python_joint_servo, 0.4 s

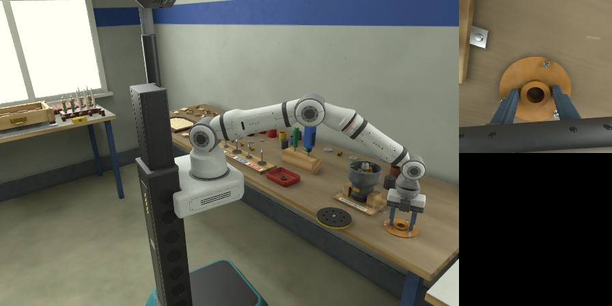R joints 48 68 55 0 57 -79, 539 -532 778, 1 0 -100, 51 -86 0, 52. Torso joints 485. Base. Camera -444 -1104 1484, 44 81 -39, 87 -49 -4
arm.servo_j([0.839, 1.183, 0.967, 0.005, 0.987, -1.376])
arm.gripper.move(0.052)
torso.move(0.485)
base.move(0.000, 0.000, 0.000)

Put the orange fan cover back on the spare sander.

arm.servo_j([0.839, 1.185, 0.963, 0.004, 0.989, -1.375])
arm.gripper.move(0.045)
